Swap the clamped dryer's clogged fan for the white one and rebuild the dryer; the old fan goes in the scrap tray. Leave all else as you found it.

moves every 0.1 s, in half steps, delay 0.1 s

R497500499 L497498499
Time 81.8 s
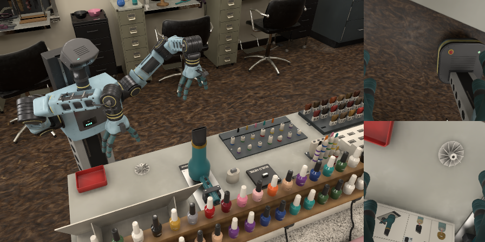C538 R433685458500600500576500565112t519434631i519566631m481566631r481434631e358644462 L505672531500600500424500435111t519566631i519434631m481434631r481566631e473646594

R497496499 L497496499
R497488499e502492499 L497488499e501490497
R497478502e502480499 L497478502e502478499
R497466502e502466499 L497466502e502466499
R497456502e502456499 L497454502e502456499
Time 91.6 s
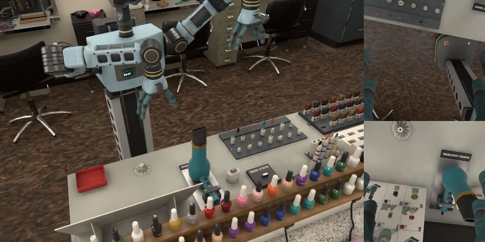C538 R475650467500600500588500547112t519434631i519566631m481566631r481434631e400599468 L564613519499600500413500451111t519566631i519434631m481434631r481566631e547587586

B519542481
B515535484
B511526488
B507516493
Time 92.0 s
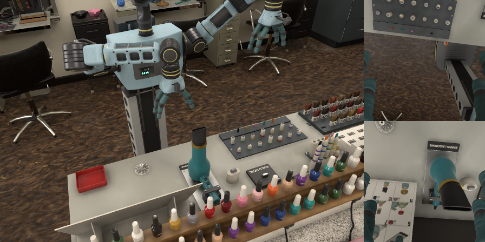C538 R488650466500600500591500542112t519434631i519566631m481566631r481434631e411599472 L580613513499600500410500456111t519566631i519434631m481434631r481566631e565586582

B503507497
hold
hold
hold
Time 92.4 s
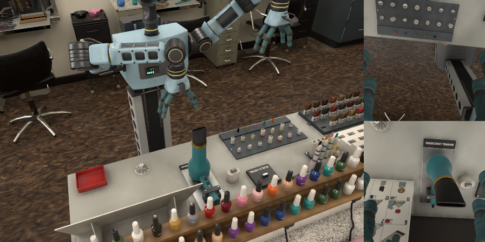C538 R490650466500600500591500541112t519434631i519566631m481566631r481434631e413599472 L582612512500600500410500457111t519566631i519434631m481434631r481566631e567586582

hold
hold
hold
hold
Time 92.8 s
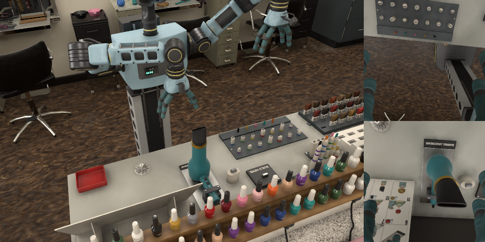C538 R490650466500600500591500541112t519434631i519566631m481566631r481434631e413599472 L582612512500600500410500457111t519566631i519434631m481434631r481566631e567587582

hold
E491504
E467514
E436528
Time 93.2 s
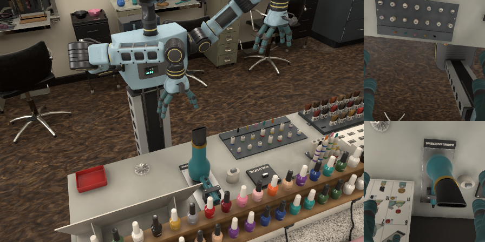C538 R490650466500600500591500541112t519434631i519566631m481566631r481434631e413599472 L582612513500600500410500457111t519566631i519434631m481434631r481566631e567587582

E411538
E406541
E424533
hold
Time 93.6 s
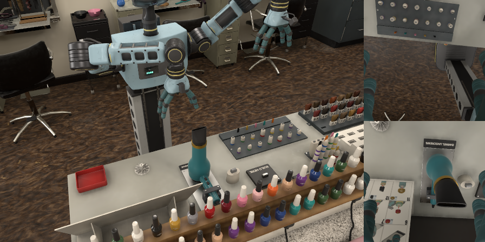C538 R490650466500600500591500541112t519434631i519566631m481566631r481434631e413599472 L582612512500600500410500457111t519566631i519434631m481434631r481566631e567587582

hold
hold
hold
hold
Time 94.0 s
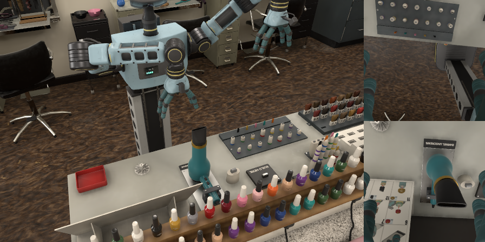C538 R490650466500600500591500541112t519434631i519566631m481566631r481434631e413599472 L582612513500600500410500457111t519566631i519434631m481434631r481566631e567587582

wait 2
R510506494t500511500i500489500m500489500r500511500 L491514494t500489500i500511500m500511500r500489500
R525512483t500512500i500488500m500488500r500512500 L483534484500502500500t500488500i500512500m500512500r500488500e517520490
R547522468t500511500i500489500m500489500r500511500 L473564467t500489500i500511500m500511500r500489500e530538481
R566530457500502500500t500511499i500490499m500490499r500510499 L466588452500504500500t500489499i500511499m500511499r500489499e538550472
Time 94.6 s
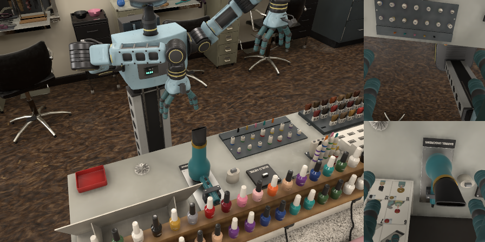C538 R491651465500600500591500541100t519442632i519559632m481559632r481441632e415599472 L581614512500600500410500457100t519558632i519441632m481441632r481559632e567587581

R574536452t500511500i500489500m500489500r500511500 L460604445500504500500t500489500i500511500m500511500r500489500e531546467
R571534456t500511500i500489500m500489500r500511500 L455614439498506500500t500488500i500511500m500511500r500489500e521536464
R556526465t500511500i500488500m500488500r500512500 L451618438t500488500i500512500m500512500r500488500e510524459
R539518477t500505500i500491500m500491500r500509500 L448618437498506501500t500489500i500512500m500512500r500488500e506522452
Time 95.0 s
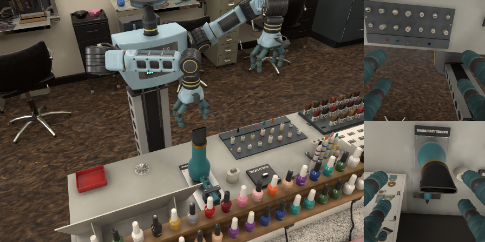C538 R503656458499600501591500540075t519455631i519547631m481547631r481453631e428603472 L575631503500600501409501459075t519545631i519454631m481454631r481546631e573595577

R520510486t500505500i500496500m500496500r500504500 L448618437t500495500i500505500m500505500r500495500e508532442
Rt500501500 L448620437498506501500t500497500i500505500m500505500r500495500e508538436
Rt500509499i500488499m500488499r500512499 L450620436498506500500t500496499i500505499m500505499r500495499
Rt500501500i500499500m500499500r500501500 L452620436498506500500t500487498i500519497m500519497r500481497
